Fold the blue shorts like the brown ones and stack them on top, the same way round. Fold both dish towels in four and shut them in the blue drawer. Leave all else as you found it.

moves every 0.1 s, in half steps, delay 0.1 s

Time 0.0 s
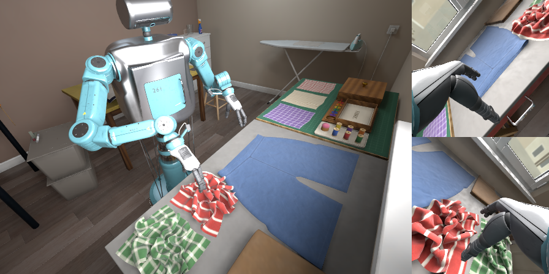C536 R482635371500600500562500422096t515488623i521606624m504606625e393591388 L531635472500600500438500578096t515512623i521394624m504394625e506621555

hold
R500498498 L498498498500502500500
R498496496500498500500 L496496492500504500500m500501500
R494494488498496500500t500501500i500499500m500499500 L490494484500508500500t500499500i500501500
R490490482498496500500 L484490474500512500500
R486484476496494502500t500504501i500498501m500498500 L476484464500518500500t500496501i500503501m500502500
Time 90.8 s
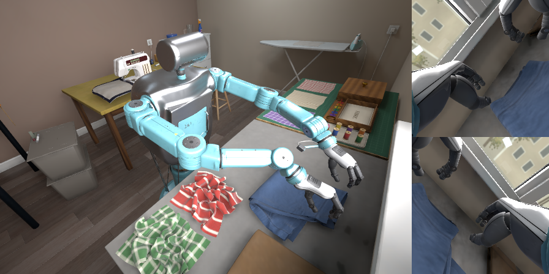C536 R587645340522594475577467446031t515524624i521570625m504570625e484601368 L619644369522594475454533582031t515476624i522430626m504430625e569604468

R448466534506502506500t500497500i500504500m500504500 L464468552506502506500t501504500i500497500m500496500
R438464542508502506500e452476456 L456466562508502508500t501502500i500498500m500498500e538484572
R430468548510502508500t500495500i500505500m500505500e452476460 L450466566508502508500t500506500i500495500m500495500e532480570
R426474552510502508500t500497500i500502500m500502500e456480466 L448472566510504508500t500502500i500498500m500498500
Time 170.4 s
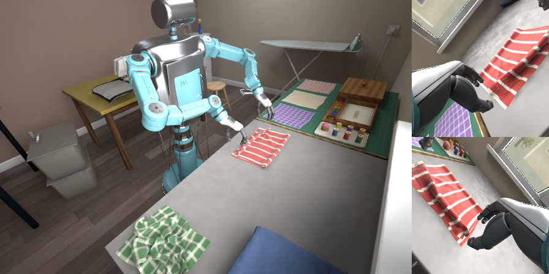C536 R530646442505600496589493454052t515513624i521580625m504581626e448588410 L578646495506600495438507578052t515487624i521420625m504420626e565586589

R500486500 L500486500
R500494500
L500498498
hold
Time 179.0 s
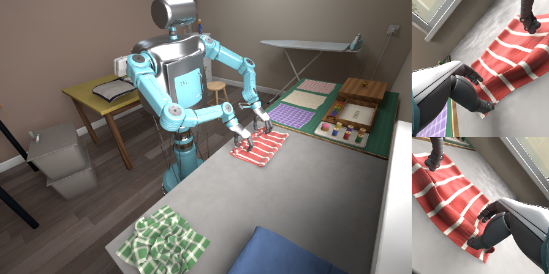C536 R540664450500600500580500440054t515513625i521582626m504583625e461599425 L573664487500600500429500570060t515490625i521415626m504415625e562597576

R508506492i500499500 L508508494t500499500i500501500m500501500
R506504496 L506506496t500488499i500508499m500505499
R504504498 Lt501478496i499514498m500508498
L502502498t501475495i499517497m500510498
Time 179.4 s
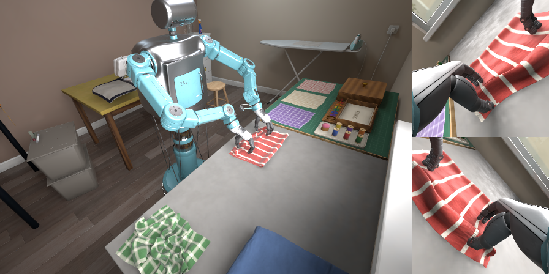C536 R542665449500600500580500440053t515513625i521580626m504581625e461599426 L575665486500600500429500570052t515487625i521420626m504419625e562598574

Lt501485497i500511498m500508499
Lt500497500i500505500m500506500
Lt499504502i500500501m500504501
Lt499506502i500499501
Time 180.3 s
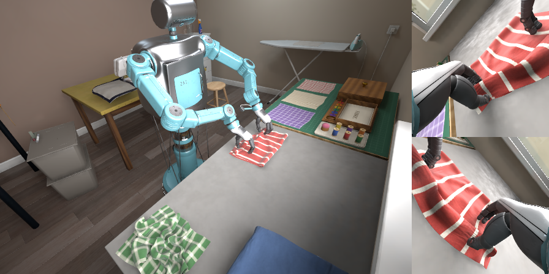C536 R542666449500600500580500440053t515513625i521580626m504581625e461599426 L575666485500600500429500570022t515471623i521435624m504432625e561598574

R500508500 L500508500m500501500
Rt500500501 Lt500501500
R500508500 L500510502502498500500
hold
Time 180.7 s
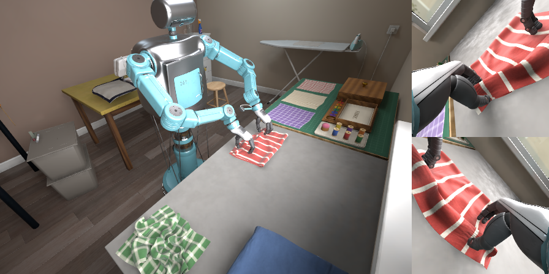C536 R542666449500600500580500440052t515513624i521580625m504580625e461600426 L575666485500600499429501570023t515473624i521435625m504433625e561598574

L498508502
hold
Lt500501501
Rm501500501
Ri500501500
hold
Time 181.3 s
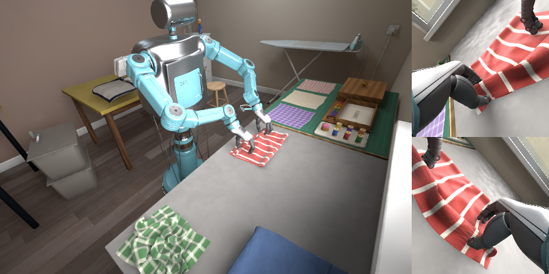C536 R542666448500600500580500440052t515513625i521580625m504580625e462599426 L575666485501600500428501570023t515472624i521435625m504433625e561599573

hold
R500508500t500499500i500503500m500503501 Lt500503500i501498500m500499500
Rt500498500i500504500 Lt500508501i501492501m500493501
R502506498t500497500i500505500m500505501 L500508500t500506500i500494500m500495500
Rt500496499m500506500 Lt500512501i500488501m500490501
R502506498t500495500m500507500 L502508500t500506500i500494500m500496500
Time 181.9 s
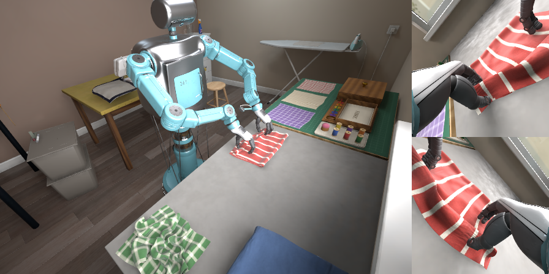C536 R543666448500600500580500440056t515512625i521584625m504581626e462599426 L575666485501600500428501570030t515476624i521431625m504429625e561599573

R502506498m500507500 L502508500500500500500t500512500i500489500m500490500
R502506498t500495500i500501500m500507500 Lt500507500i500494500m500495500
R502506498m500506500 Lt500513500i500488500m500489500
R502506498t500495500i500503500m500507500 Lt501509500i500494500m500494500
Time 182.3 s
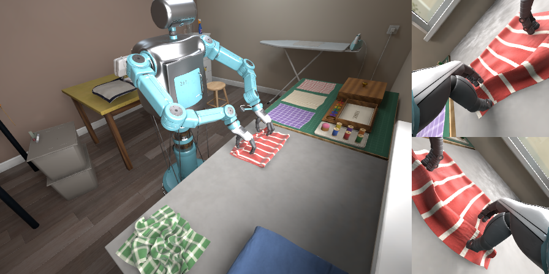C536 R543666448500600500580500440063t515508624i521586625m504587625e462599426 L575666485501600499428501570046t515483624i521421625m504421625e561599573

R502506498 L500508502t501515500i500488500m500489500
R502506498t500495500i500504500m500506501 L500508500t501510500i500494500m500493501
Ri500504500 Lt501514500i500490500m500489501
R500506498t501495500i500505500m500505501 L500508500m500493500
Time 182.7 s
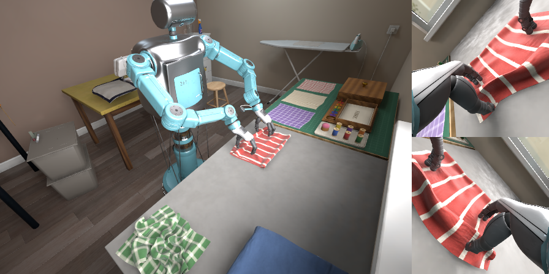C536 R544666448500600500580500440071t515504624i521588626m504590625e462599426 L576666485501600499428501570065t515492624i521411625m504413625e561599573

R502508496i500503500 Lt501513499i500495500m500492500
R502506496t501496500m500506500 L500508502500500500500t500511498i500499500m500493500
R502506496 Li500502500
R502506496502500500500t500497499i500501500m500508500 L500508500t500506499i500501500m500494500
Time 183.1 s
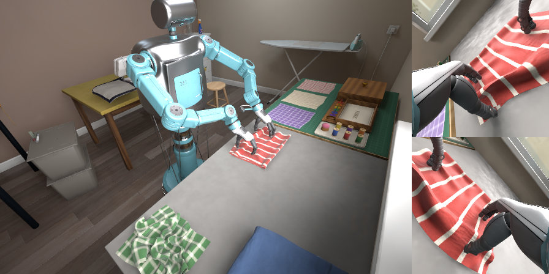C536 R544666448500600500580500440078t515499624i521592626m504592625e462599426 L576666485501600499428502570082t516504623i521406625m504407625e561599573

Rt500499499 Lt500498500
R502506496500500500500t500498499i500502500m500507500 Lt500495501i500499500m499494500
R502508496t500499500 L502506498m499495501
Rt500500501i500502500m499506500 Lt499498501i500497500m499495501
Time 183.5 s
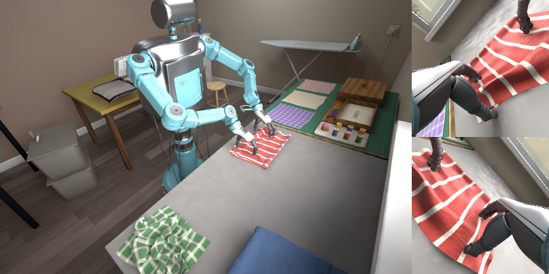C536 R544666447501600500580499440083t515498623i521593626m504597625e462599426 L576666484502600499428502570083t516503623i521406625m504403624e561599573

R502506498i500502500m499505501
R502508496t500499501i500503500m500505501 L502508500t500501501i500497501m500495501
R502508496m500504500 Li500499500m500496500
R502508496t500498500i500502500m500505500 L502508500t500502500i500499500m500495500
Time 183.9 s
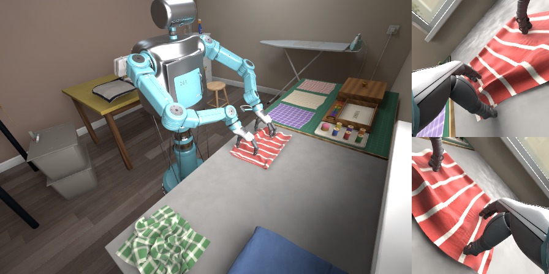C536 R545666447501600500580499440085t515497625i521596626m504598626e462599427 L576666484502600498428502570086t515503624i521403626m504401625e561599573

R502508496t500497500 Lm500497500
R502506496t500496500i500502500m500506500 Lt500504500i500498500m500496500
R502506496 L500506500500500500500
R502508496t500497499m501505499 Lt500503500
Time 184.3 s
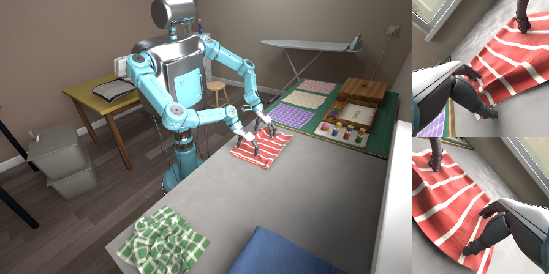C536 R545666447501600500580499440090t515495625i521599626m504601626e463599427 L576666484502600498428502570090t515506625i521401625m504399625e561599573

Rt500503501i500496501m501500500 L500506500m501498500
Rt500514502i500490501m500496500 Lm501500500
Rt500524503i499484502m500492501 Lt500501499
Rt500524502 L500506500m500501500
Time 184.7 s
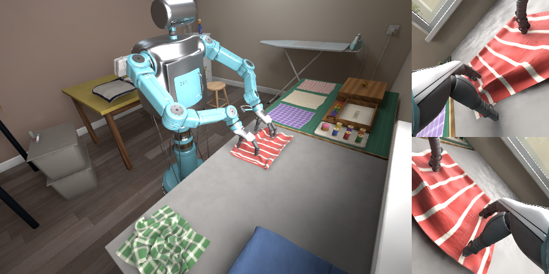C536 R546666446501600500580499440085t515497625i521594626m504600625e463599427 L576666484502600498428503569093t515507625i521401625m504398625e561599573

Rt501518500i500492500m500494500 Lt500500499m500502500
Rt501505500i500499500m500498500
Rt501498499i500503499 Lm500503501
Rt501496499 Lt499499500
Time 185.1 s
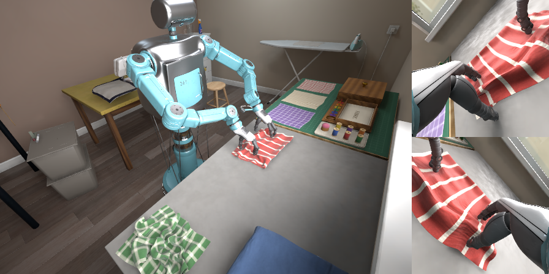C536 R546665446500600500580500441063t515511627i521585627m504593626e463599427 L576666484502600498428503569093t515507624i521401625m504398625e561599573

Rt501494499i500504499m500501500 Lt499498501m500503501
Lm500503501
Rt500495499m500500499 Lt500498501m500504500
Rt500495499
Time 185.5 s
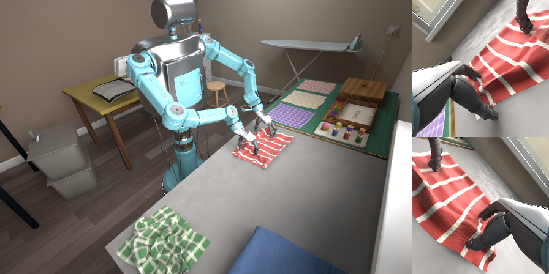C536 R546666446501600500580499441068t515508626i521589626m504593626e463599427 L577666484502600498428503569092t515507624i521401625m504399626e561599573

Ri500501499 Lt500498500
Ri500500499m500499500
Rt500498500
Rt500499500 Lm500503501
R496504500m500498500 L500504500
R496498500 L500498500
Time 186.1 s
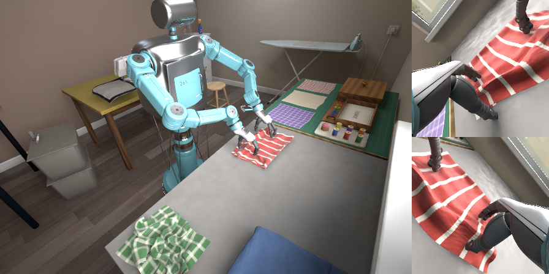C536 R546666446501600500580499440071t515505625i521589625m504593625e463599427 L577666484502600498428503570090t515506624i521401625m504400625e561599573

R498488500 L498488500
R500472500 L498470500m500502500
R500458500t500499500 L500456500500502500500m500500499
R498450498498500498500t500497500i500503501m500502501 L502448500500504500500m500498499
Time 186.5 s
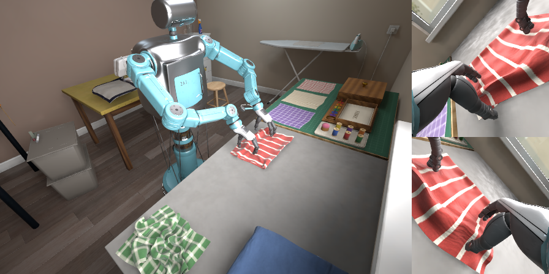C536 R545663446501600500580500440071t515504625i521589625m504591625e463598426 L576663484502600498428502570088t515505624i521401625m504403626e562598573

R496448498496500496500t500496499i500504500 L502444500500508500500i500501500m500499500
R494448496496500496500t500496499i500505500m500503500e496478480 L500442502500512500500m500499500
R490450494496500494500t501500500i501500500m500499500e492476478 L500444504500514500500t500499500i500502500m500501500
R486452490494500494500t501508501i500494501m500496500 L500446506500516500500i500501500
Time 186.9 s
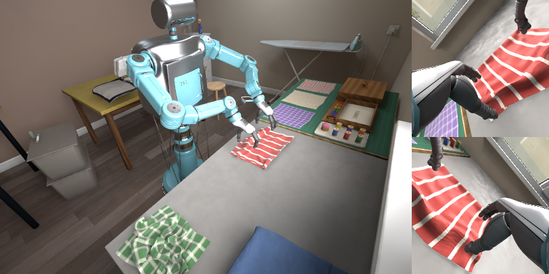C536 R545652446503600498580496440077t515501624i521592625m504593626e462594422 L576651484502600498432503573088t515505624i521402625m504402625e564593576

R484456486494500494500t500505500i500496500m500496500 L500448508498516500500t500498500
R482458486494500494500t500501500i500500499m500500499 L498452508498516500500i500501500m500501500
R478460482494500494500t500509500i500496500m500497500 L500454510500516500500t500498500
R476464478494500494500t500500499i500500499m500499500 L500456512500514500500t500499500i500501500m500501500e508466520
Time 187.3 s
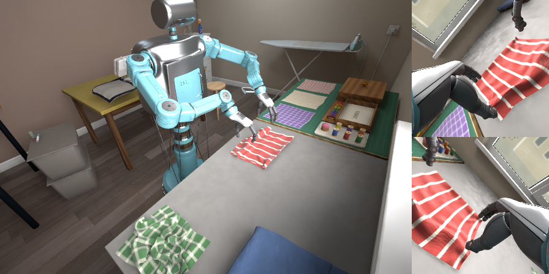C536 R541642443508599494580490441069t515506625i521589626m504590625e458590417 L576640486502600497441504581085t515503624i521403625m504403625e566587580

R474468476494500494500t500503500i500495500m500495500 L498458514498514500500t500498500
R470472476494500494500t500502500i500496500m500495500 L498464514500514500500t500499500i500501500m500502500
R470478476496500494500t500505500i500494500m500495500 L498470514500514500500t500498500m500501500
R474484476496500496500i500495500m500495500 L500476514500512500500t501500500i500501500m500502500
